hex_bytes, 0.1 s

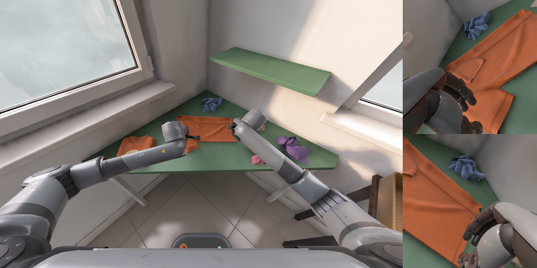R 187 555 490, -1 100 -1, 0 1 100, 20, tips 17 30 123, 25 66 124, 6 68 124, -15 69 121. L -86 554 434, 0 100 0, 0 0 -100, 26, tips 17 -26 123, 26 -69 124, 6 -69 125, -15 -70 121. Base. Head 0 49. Camera 1408, 0 75 66, 100 0 0

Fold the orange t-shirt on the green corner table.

805838894800800800B8080080080080080080080080080080080080081F7F6891800800800B4A7FA83880E8007D98088007EE807800800800800800800800800
